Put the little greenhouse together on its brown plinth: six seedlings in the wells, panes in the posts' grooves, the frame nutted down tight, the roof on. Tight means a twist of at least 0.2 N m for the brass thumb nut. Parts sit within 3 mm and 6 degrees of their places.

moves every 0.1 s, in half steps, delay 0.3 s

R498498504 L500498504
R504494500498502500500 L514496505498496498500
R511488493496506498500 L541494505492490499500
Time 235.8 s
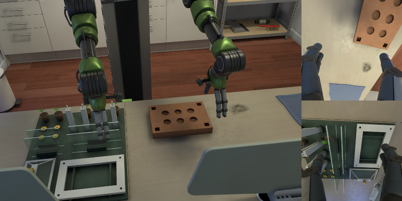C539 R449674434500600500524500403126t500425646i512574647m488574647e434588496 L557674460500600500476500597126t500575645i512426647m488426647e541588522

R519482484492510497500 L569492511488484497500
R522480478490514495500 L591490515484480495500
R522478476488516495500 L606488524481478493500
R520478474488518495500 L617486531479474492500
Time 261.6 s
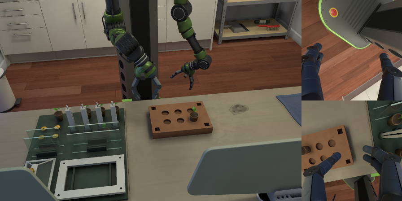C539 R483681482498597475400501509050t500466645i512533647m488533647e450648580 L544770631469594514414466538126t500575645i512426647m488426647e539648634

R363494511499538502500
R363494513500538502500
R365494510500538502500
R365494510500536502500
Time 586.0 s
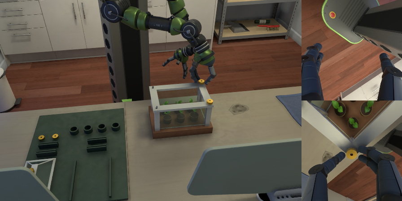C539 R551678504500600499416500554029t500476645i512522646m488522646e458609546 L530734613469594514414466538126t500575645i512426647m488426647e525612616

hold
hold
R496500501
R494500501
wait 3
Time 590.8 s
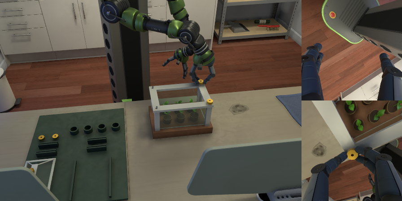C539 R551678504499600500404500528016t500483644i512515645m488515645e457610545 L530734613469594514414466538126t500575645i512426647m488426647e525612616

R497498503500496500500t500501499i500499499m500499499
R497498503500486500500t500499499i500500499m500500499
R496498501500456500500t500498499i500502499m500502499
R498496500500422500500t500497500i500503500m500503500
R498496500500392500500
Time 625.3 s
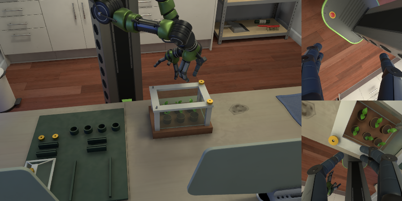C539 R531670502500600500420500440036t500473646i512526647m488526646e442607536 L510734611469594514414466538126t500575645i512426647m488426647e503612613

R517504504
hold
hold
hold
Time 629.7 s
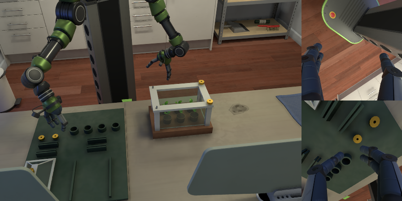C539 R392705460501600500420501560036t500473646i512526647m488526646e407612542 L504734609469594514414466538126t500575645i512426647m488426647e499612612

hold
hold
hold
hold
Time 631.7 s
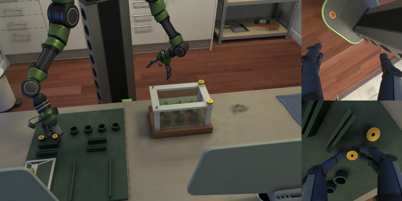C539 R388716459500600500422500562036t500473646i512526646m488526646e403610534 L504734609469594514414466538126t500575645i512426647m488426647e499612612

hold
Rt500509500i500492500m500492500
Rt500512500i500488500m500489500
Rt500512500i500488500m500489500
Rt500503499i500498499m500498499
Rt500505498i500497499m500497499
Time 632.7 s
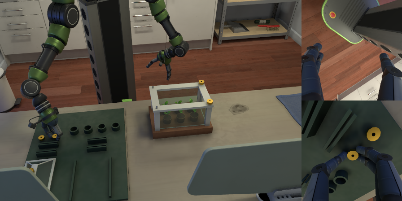C539 R388716459500600500422501562018t500483645i512518646m488518646e403610534 L505734609469594514414466538126t500575645i512426647m488426647e499612612

hold
hold
R504480501
R513458501500498500500
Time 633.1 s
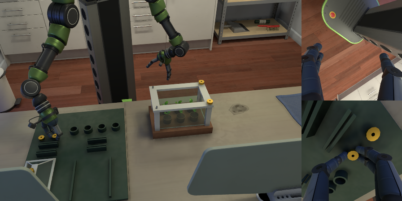C539 R388716459500600500422500562017t500483645i512517646m488517646e403610534 L504734609469594514414466538126t500575645i512426647m488426647e499612612

R533436502500488500500
R557426505500478500500
R581424505500468500500
R596426505500460500500
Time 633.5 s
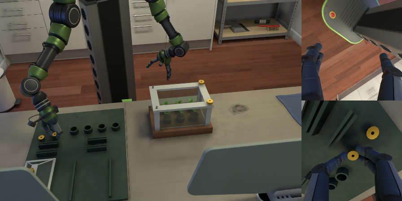C539 R390711459500600500420500560017t500483645i512517646m488517646e406611538 L504734609469594514414466538126t500575645i512426647m488426647e499612612

R604428505500456500500
R604430505500454500500
R604434505500454498500
R602436504501454498500
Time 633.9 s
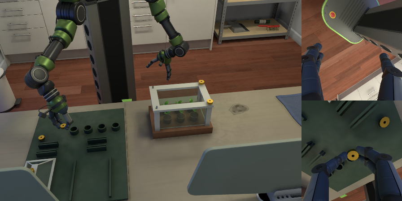C539 R405698460500600500409500542017t500483645i512517646m488517646e410612546 L505734610469594514414466538126t500575645i512426647m488426647e499612612

R600440506501454498500
R600442504501454498500
R600446504500454498500
R599448502500456498500
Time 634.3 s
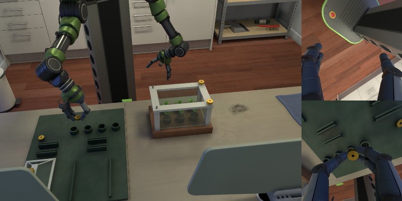C539 R423687460500600500401500516017t500483645i512517646m488517646e411612547 L505734609469594514414466538126t500575645i512426647m488426647e499612612

R600450504500456500500
R600454504502454500500
R602456506501454498500
R604458505501454498500
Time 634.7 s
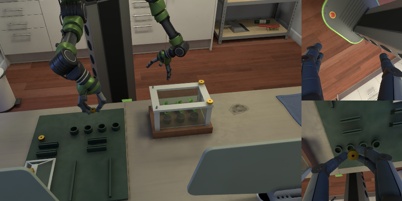C539 R440678461500600499401500490017t500483644i512517646m488517646e412612545 L505734609469594514414466538126t500575645i512426647m488426647e499612612

R608462504501454498500
R610464504500454498500
R614466505500454498500
R617468506500456500500
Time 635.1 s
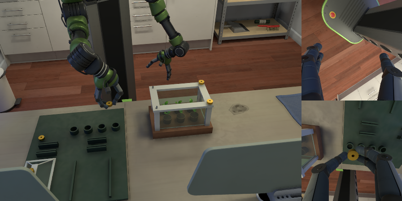C539 R458672462500600500407500463017t500483644i512517646m488517646e416611537 L505734609469594514414466538126t500575645i512426647m488426647e499612612

R623468507502456500500
R625470506502456500500
R621478505501460498500
R611490506500464498500
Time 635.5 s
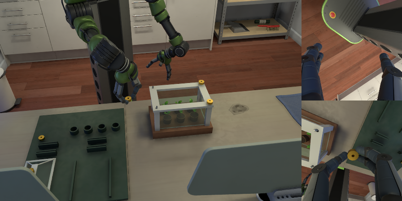C539 R478666462500600500420500439017t500483644i512517646m488517646e424608528 L505734609469594514414466538126t500575645i512426647m488426647e499612612

R581512505500476498500
R552528504500486498500
R523526503
R507514502
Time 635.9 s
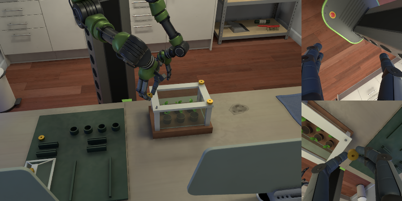C539 R497665463500600500435500424017t500483644i512517646m488517646e435603519 L505734609469594514414466538126t500575645i512426647m488426647e499612612

hold
R499500502
Rt500506498i500494498m500492497
hold
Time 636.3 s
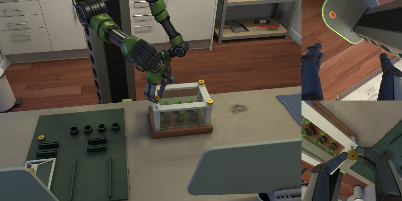C539 R501668463500600500437500422017t500483644i512517646m488517646e437602517 L505734609469594514414466538126t500575645i512426647m488426647e499612612

R499502502
R498506500
R499510502
R498512500
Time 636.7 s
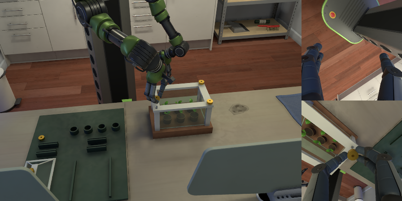C539 R501668463500600500437500422017t500483645i512517646m488517646e437602518 L505734609469594514414466538126t500575645i512426647m488426647e499612612

R500512502
R500512502
R500512502
R499512502
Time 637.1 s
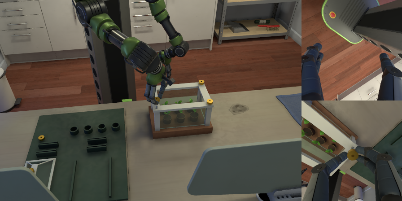C539 R501670463500600500437501422017t500483645i512517646m488517646e438602517 L505734609469594514414466538126t500575645i512426647m488426647e499612612

R499512502
R499512502
R499512502
R499512502
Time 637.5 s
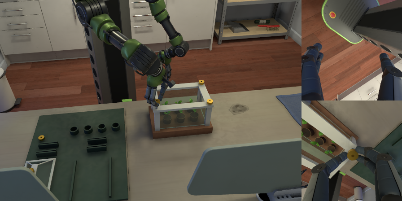C539 R501673463500600500437501422017t500483645i512517646m488517646e438602517 L505734609469594514414466538126t500575645i512426647m488426647e499612612

R498512500
R500514500
R500514500
R500512502
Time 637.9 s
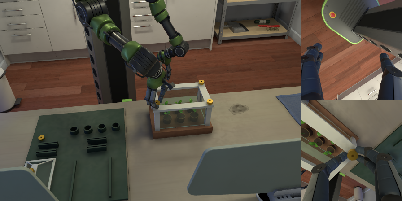C539 R501675463500600500437501422017t500483645i512517646m488517646e438601517 L505734609469594514414466538126t500575645i512426647m488426647e499612612

R499512502
R499510502
hold
hold
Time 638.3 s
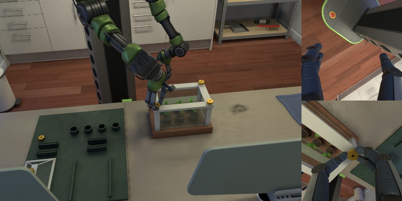C539 R501678463500600500437500422017t500483645i512517646m488517646e439601516 L505734609469594514414466538126t500575645i512426647m488426647e499612612

hold
R498502500500542502500t500508498i500493498
R498502500500586502500m500492498
R499502502500618500500t500509498
R497502505500628498500
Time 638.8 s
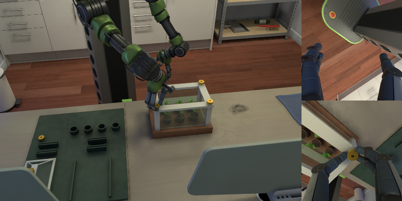C539 R501678463500600500436500423017t500483645i512517646m488517646e438601516 L505734610469594514414466538126t500575645i512426647m488426647e499612612

R497502505498630499500t500509497m500491497
R499502504498630499500
R501502504498628499500
R501502504499622496500
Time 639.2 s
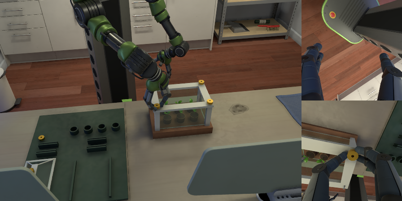C539 R501678463499600500403499478017t500483645i512516646m488517646e431607527 L505734610469594514414466538126t500575645i512426647m488426647e499612612

R501500504497590497500
R500500502497550497500
hold
hold
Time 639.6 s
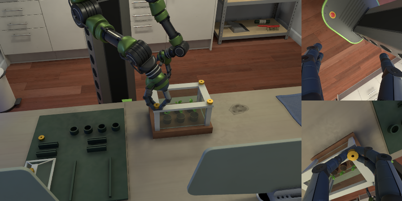C539 R501678463499600501413499548016t500483645i512516646m488517646e428609534 L505734610469594514414466538126t500575645i512426647m488426647e499612612

R500502502500502500500
hold
hold
R499498502
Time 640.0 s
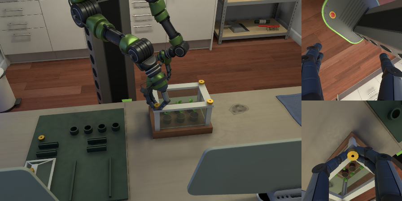C539 R501678463500600500420500560016t500483645i512516646m488517646e427609535 L505734610469594514414466538126t500575645i512426647m488426647e499612612

hold
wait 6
R500500502500496500500t500507498i500495499m500493498
R500502502500490500500t500503499i500498499m500497499
R500498502500478500500t500499500i500501500m500501500
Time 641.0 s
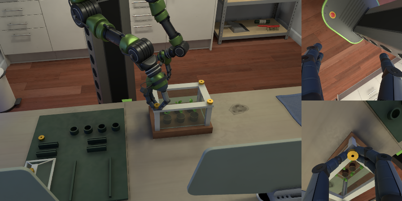C539 R501678463500600500420500560017t500483645i512516646m488517646e427609535 L505734609469594514414466538126t500575645i512426647m488426647e499612612

R500494502500462500500t500498500i500502500m500502500
R499494502500432500500t500497500i500503500m500503500
R499496502500402500500t500497500i500503500m500504500
R498498500500380500500t500497500m500502500
